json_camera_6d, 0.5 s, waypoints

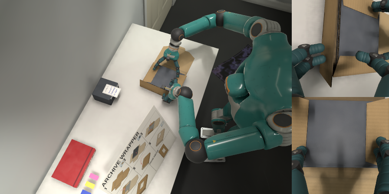R 124 -157 1408, -20 78 59, -93 -35 14, 126, tips 0 -74 145, 12 74 147, -12 73 147. L 126 -42 1331, -25 -11 96, 38 -92 -1, 53, tips 0 35 133, 12 -35 134, -12 -34 135. Base. Camera 1239, -2 -44 -90
{"right": {"position": [0.124, -0.157, 1.408], "rotation": [-0.315, 0.518, -0.795, -0.927, -0.347, 0.141], "gripper": 0.126, "thumb": [0.000, -0.074, 0.145], "index": [0.012, 0.074, 0.147], "middle": [-0.012, 0.073, 0.147]}, "left": {"position": [0.126, -0.042, 1.331], "rotation": [-0.889, -0.366, -0.276, 0.383, -0.924, -0.008], "gripper": 0.053, "thumb": [0.000, 0.035, 0.133], "index": [0.012, -0.035, 0.134], "middle": [-0.012, -0.034, 0.135]}, "base": [0.000, 0.000, 0.000]}

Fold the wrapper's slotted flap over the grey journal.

{"right": {"position": [0.125, -0.152, 1.417], "rotation": [-0.319, 0.519, -0.793, -0.930, -0.334, 0.155], "gripper": 0.116, "thumb": [0.000, -0.069, 0.147], "index": [0.012, 0.074, 0.147], "middle": [-0.012, 0.063, 0.151]}, "left": {"position": [0.128, -0.027, 1.366], "rotation": [-0.886, -0.377, -0.270, 0.387, -0.922, 0.020], "gripper": 0.054, "thumb": [0.000, 0.036, 0.133], "index": [0.012, -0.035, 0.135], "middle": [-0.012, -0.036, 0.135]}, "base": [0.000, 0.000, 0.000]}
